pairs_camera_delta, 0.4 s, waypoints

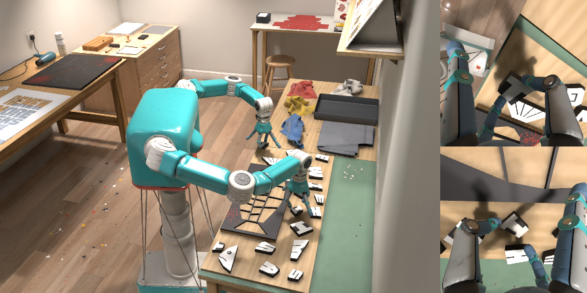R 315 232 1742, 3 84 53, 88 -27 38, 52, tips 0 -33 124, 93 0 112, 0 32 123, -93 0 112. L 215 -16 2115, 4 84 54, 52 -48 71, 36, tips 0 24 123, 87 0 116, 0 -25 123, -88 0 115. Base. Camera 1212, -4 -84 -54

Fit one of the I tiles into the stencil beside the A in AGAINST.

R: position x=+0 y=+0 z=+0 rotation rx=+0.0 ry=-0.2 rz=-0.3 grip=-1 thumb thumb_x=+0 thumb_y=+0 thumb_z=+0 index index_x=+4 index_y=+0 index_z=-4 middle middle_x=+0 middle_y=+0 middle_z=+0 ring ring_x=-3 ring_y=+0 ring_z=-3 | L: position x=-18 y=+49 z=-79 rotation rx=+1.6 ry=+30.6 rz=+19.7 grip=-14 thumb thumb_x=+0 thumb_y=-5 thumb_z=-1 index index_x=+4 index_y=+0 index_z=-4 middle middle_x=+0 middle_y=+6 middle_z=-3 ring ring_x=-2 ring_y=+0 ring_z=-1 | base forward=-1 left=+0 turn_left=+0.0
